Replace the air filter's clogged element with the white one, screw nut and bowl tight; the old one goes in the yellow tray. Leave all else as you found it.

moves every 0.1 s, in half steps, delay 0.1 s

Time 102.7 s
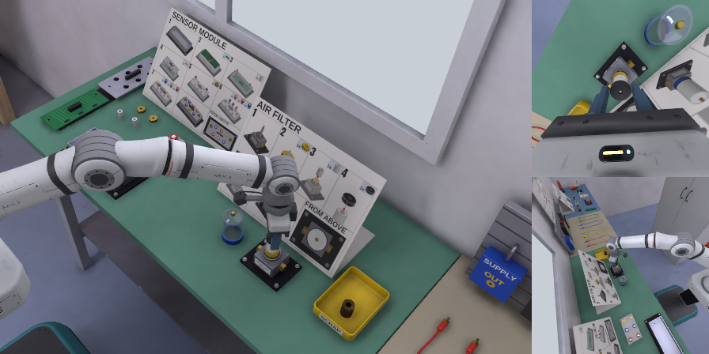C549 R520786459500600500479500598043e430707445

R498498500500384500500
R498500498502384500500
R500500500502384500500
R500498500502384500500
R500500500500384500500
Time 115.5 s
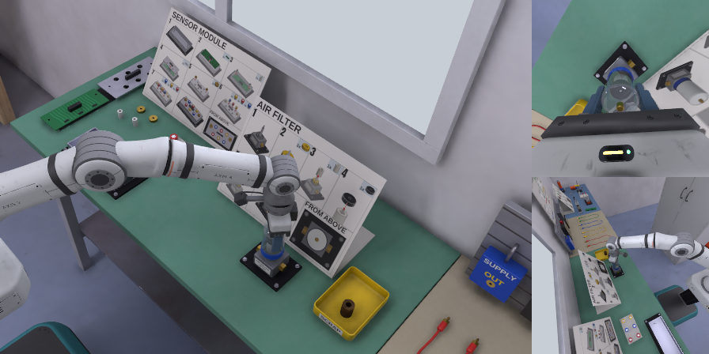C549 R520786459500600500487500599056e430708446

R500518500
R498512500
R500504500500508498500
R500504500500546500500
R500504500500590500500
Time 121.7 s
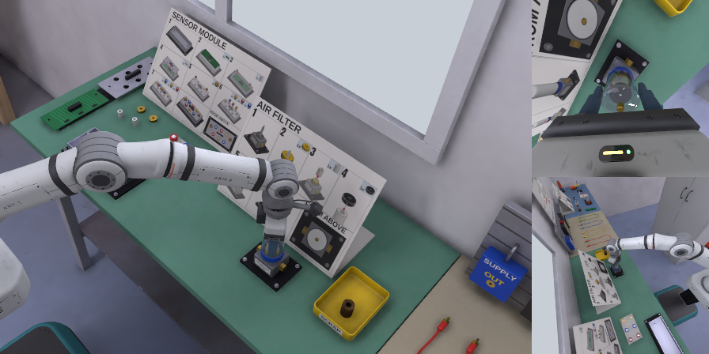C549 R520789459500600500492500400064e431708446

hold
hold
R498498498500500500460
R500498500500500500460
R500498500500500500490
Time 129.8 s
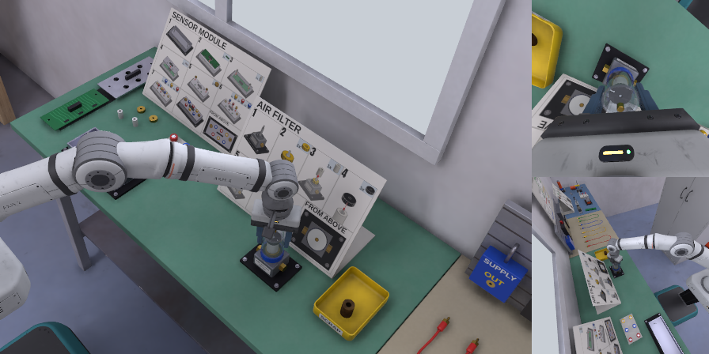C549 R520789459500600500401500516055e431708446

R498500500500584502500
R500500500500608502500
R500500500498614502500
R500500500498614502500
R500500500498614502500
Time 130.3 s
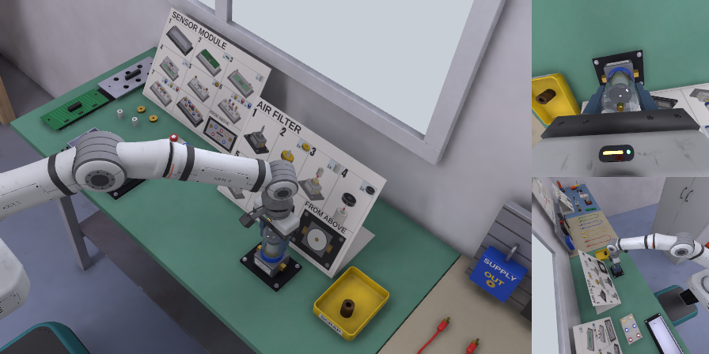C549 R520789459501600500440500580055e431708446

R500500500498614502500
R500500500498614502500
R500500500498614502500
R500500498498614502500
R500500498500614502500
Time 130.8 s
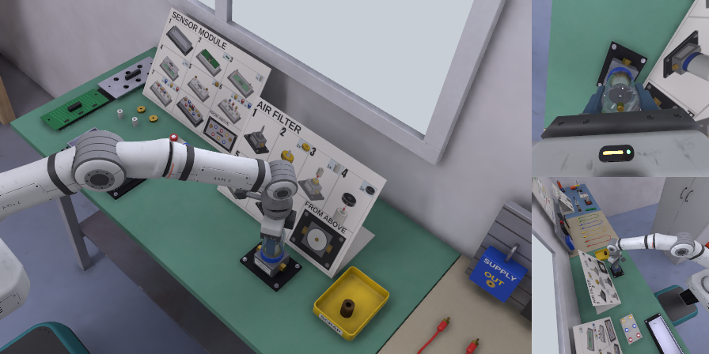C549 R520790459501600500533499594055e430708446

R500500498500614504500
R500500498500614504500
R500500498500614504500
R500500498500614502500
R500500498500614504500
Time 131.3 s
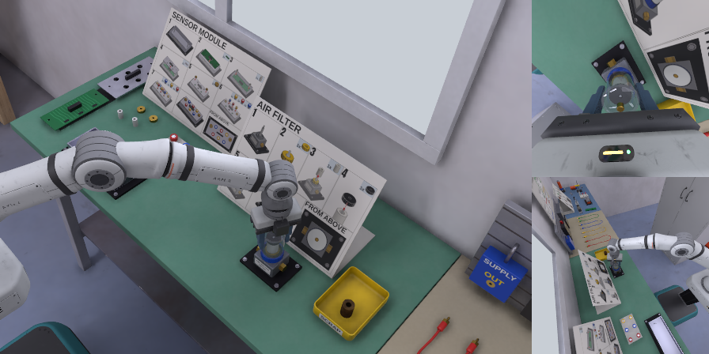C549 R520790459501600500597499525055e430708446

R500500498500614504500
R500500498500612504500
R500500498500598504500
R500500500500580504500
R500500500500562504500
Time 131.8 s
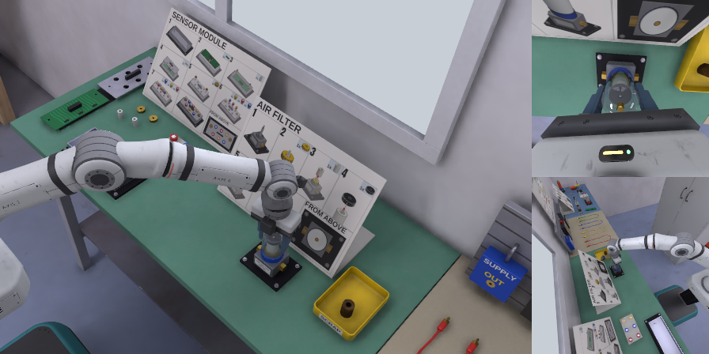C549 R520790459501600500579499439055e430708446

R500500500500548502500
R500500500500528502500
hold
hold
R500500500502508502540
R500500500502508502540
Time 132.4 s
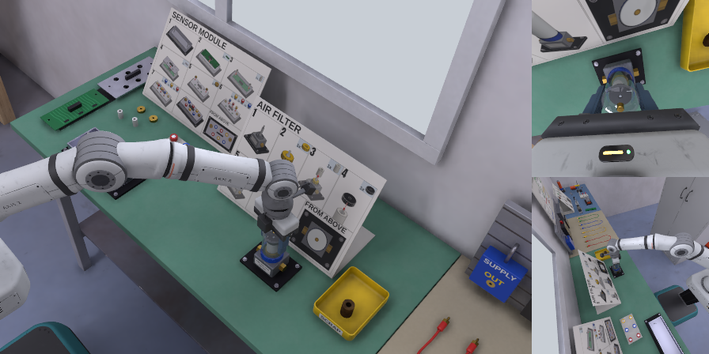C549 R520790459501600499562499422055e431708446

R500500500500508502540
R500500500500504500540
R500500500500502500538
hold
hold
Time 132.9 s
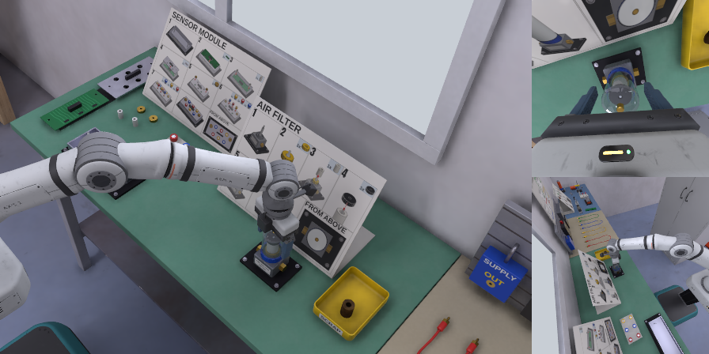C549 R520790459500600500560500420090e431709446

hold
hold
hold
R500496500
R498478500
R498454500
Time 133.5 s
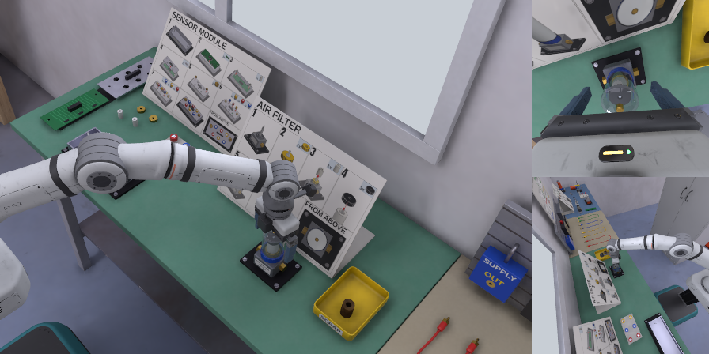C549 R520790459500600500559500419110e431709446

R498426500
R500410500502500498500
R498414502509498489500
R492426501516496477500
R478440500523496470500
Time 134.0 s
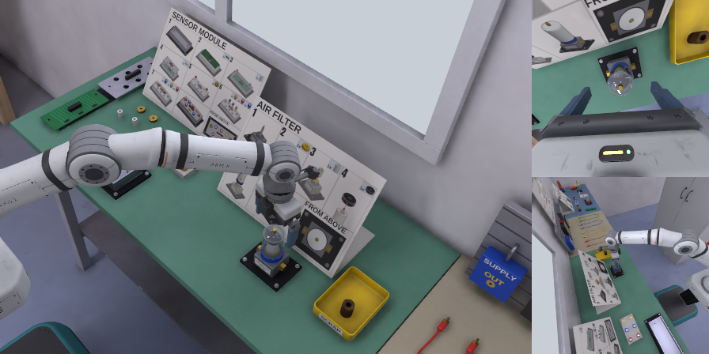C549 R520773460503600502560500420110e427701445

R466448499523496468500
R456462500523496470500
R448472499525496470500
R444480499525496470500
R442480497525498470500
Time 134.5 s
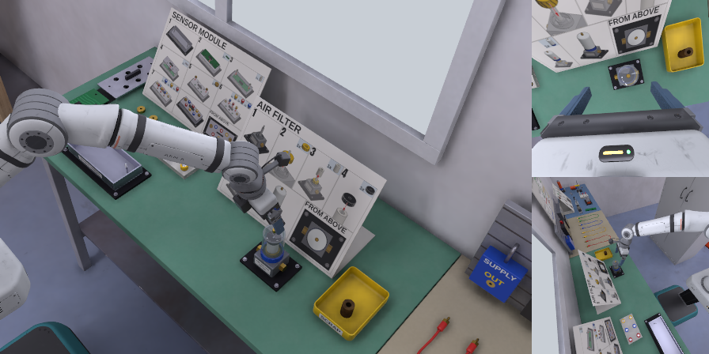C549 R512762460528594522563500422110e408675438

R444482499523498472500
R450482497521496474500
R460486498518496480500
R472490497513498485500
R486496499
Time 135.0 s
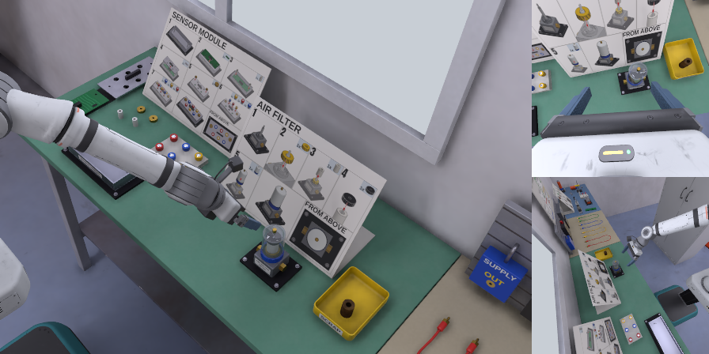C549 R498757458547579539564500424110e392662434

R496498500
hold
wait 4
R502500500
hold
hold
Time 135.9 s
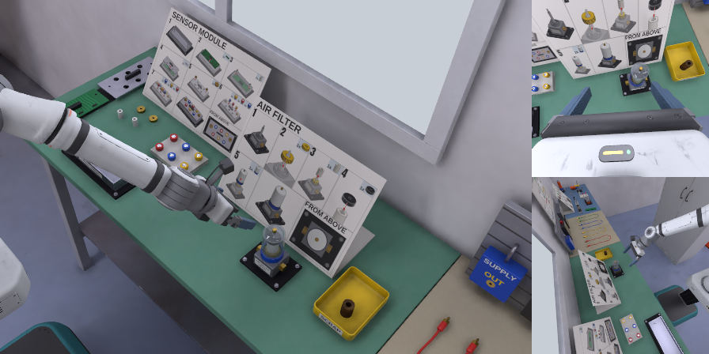C549 R497757458549577541565500424110e390661433

hold
R498500500
hold
hold
hold
